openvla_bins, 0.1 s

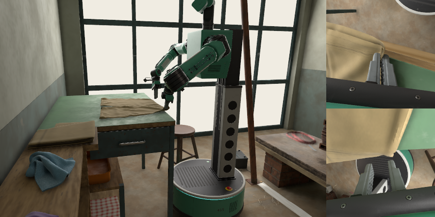R -59 -96 1975, 1 98 -22, -26 21 94, 26. L 20 -11 1644, -16 78 60, 17 62 -76, 3. Base. Camera 1225, 1 -97 -25

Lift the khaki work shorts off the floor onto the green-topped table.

127 125 129 129 129 129 98 128 128 128 128 128 128 0 128 128 128
